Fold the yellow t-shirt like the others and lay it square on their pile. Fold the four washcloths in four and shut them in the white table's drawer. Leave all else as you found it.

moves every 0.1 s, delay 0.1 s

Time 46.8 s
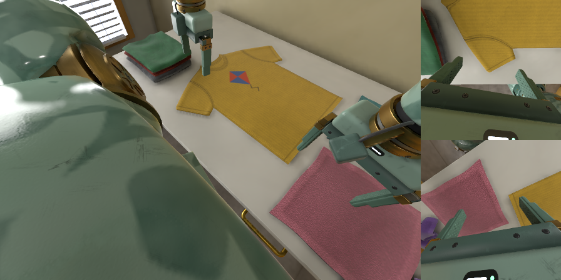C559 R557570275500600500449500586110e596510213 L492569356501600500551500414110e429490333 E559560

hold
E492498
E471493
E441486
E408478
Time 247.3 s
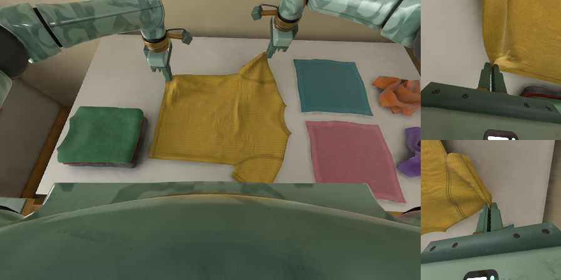C568 R558610378501598520505480598003e592541306 L465615356500600500495500400005e416547306 E500569

R501522513504500500500 L501517508
R500515509 L500511505500500500500
R500507504 L500505502
L500501500
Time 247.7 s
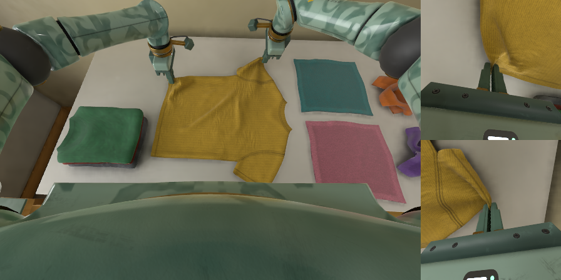C568 R558619383501597524505476597003e587546307 L465621359500600500495500400005e420550306 E500569

hold
hold
hold
R500492499501500499500 L500498499501500500500
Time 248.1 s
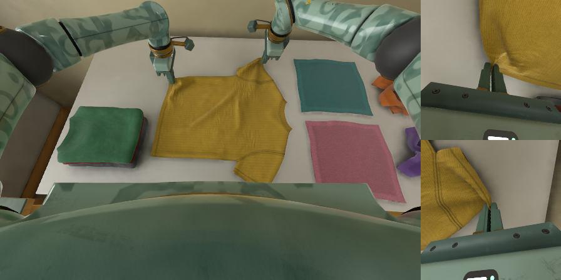C568 R558619383501597524505476597003e587546307 L465621359500600500495500400005e420550306 E500569

R500485498 L500496499503500499500
R500477495 L499494499505500499500
R499473492501500500500 L499493498506500499500
R499473487 L499493497506500500500
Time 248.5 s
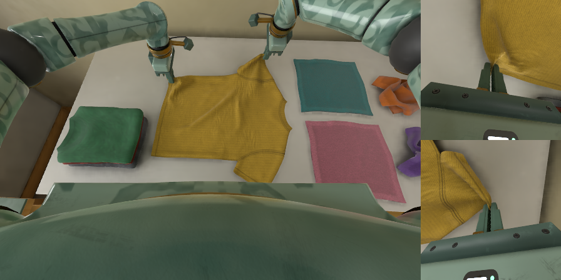C568 R558610382502597526505474597003e592541306 L465620359501600506495506400005e416549305 E500569

R499475483501500500500 L500493497506500500500
R499477481 L499494496506500500500
R499480478501500500500 L499494495505500500500
R499483476 L499495495505500499500
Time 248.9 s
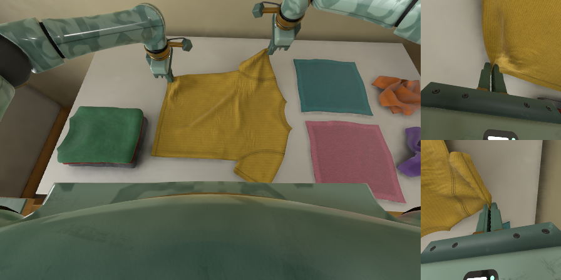C568 R557601374502596527505473596003e600534303 L464617357501599515495515401005e411548304 E500569

R499485474 L499495495506500499500
R498487473500500500500 L499496494506500500500
R498489472501500500500 L499497494505499500500
R499492471 L499498494505499500500
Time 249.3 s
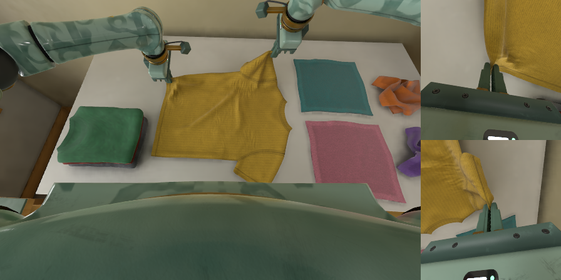C568 R557595363502596529505471596003e608530298 L464616355501597522495523403005e407548302 E500569

R499495470 L498498494505500500500
R498497470500500500500 L498499494505500500500
R498498471501500500500 L499499494505500499500
R499501470 L499500494505500499500
